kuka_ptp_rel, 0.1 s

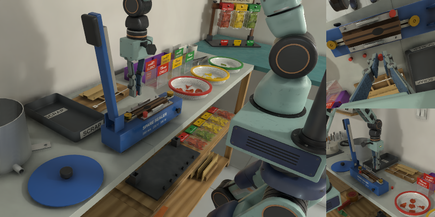R joints -10 27 -1 112 1 41 11, 470 77 901, 0 1 -100, 5 100 1, 14. Torso joints 345. Base. Camera -65 735 1307, 47 -74 -49, -82 -57 7

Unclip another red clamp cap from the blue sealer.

PTP_REL {A1 1.14, A2 2.60, A3 0.00, A4 -0.48, A5 0.17, A6 -2.10, A7 -1.28}
GRIP(8.0)
